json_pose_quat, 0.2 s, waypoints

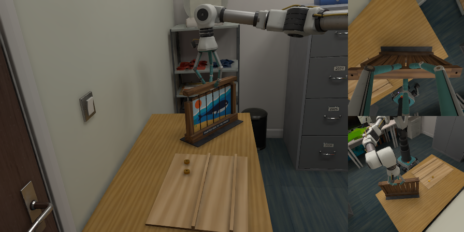R 545 -643 226, -3 6 -100, -97 -22 2, 33, tips 0 -21 197, 17 7 197, -26 13 200. Base. Camera 679 574 595, 3 -92 -38, -100 0 -8
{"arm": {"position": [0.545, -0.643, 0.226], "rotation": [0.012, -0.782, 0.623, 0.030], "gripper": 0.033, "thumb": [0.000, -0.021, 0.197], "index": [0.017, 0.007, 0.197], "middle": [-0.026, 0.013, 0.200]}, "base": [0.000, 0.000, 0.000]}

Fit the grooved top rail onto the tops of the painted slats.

{"arm": {"position": [0.546, -0.643, 0.225], "rotation": [0.008, -0.781, 0.623, 0.027], "gripper": 0.018, "thumb": [0.000, -0.017, 0.196], "index": [0.009, 0.008, 0.194], "middle": [-0.010, 0.005, 0.195]}}
